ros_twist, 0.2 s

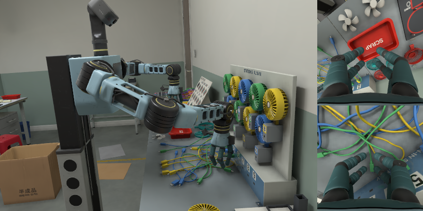R 524 -151 834, -3 2 -100, 69 72 0, 15, tips 19 -15 131, 19 16 131, -19 16 131, -19 -16 131. L 377 320 963, 0 0 -100, 48 88 0, 26, tips 18 21 131, 19 -21 131, -19 -21 131, -19 21 131. Base. Camera 304 -1063 1288, -2 98 -22, 100 0 -7

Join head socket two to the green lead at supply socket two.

right_twist: {linear: {x: -0.007, y: -0.008, z: -0.031}, angular: {x: 0.01, y: 0.02, z: 0.02}}
right_gripper: {position: 0.015}
right_thumb: {thumb_x: 0.000, thumb_y: 0.000, thumb_z: 0.000}
right_index: {index_x: 0.000, index_y: 0.000, index_z: 0.000}
right_middle: {middle_x: 0.000, middle_y: 0.000, middle_z: 0.000}
right_ring: {ring_x: 0.000, ring_y: 0.000, ring_z: 0.000}
left_twist: {linear: {x: 0.000, y: 0.000, z: 0.000}, angular: {x: 0.00, y: 0.00, z: 0.00}}
left_gripper: {position: 0.026}
left_thumb: {thumb_x: 0.000, thumb_y: 0.000, thumb_z: 0.000}
left_index: {index_x: 0.000, index_y: 0.000, index_z: 0.000}
left_middle: {middle_x: 0.000, middle_y: 0.000, middle_z: 0.000}
left_ring: {ring_x: 0.000, ring_y: 0.000, ring_z: 0.000}
cmd_vel: {linear: {x: 0.000, y: 0.000}, angular: {z: 0.00}}
